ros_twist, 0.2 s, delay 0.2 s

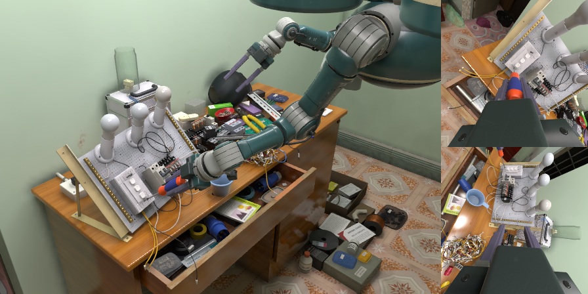R 439 97 431, 43 57 -69, 75 19 63, 42. L 350 457 273, 74 13 -66, 62 -51 60, 25. Camera -317 1025 909, 56 -65 -51, -75 -66 0

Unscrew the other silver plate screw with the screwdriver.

right_twist: {linear: {x: 0.000, y: 0.000, z: 0.000}, angular: {x: 0.00, y: 0.00, z: 0.00}}
right_gripper: {position: 0.042}
left_twist: {linear: {x: -0.015, y: -0.002, z: 0.014}, angular: {x: 0.80, y: 0.19, z: -0.69}}
left_gripper: {position: 0.000}
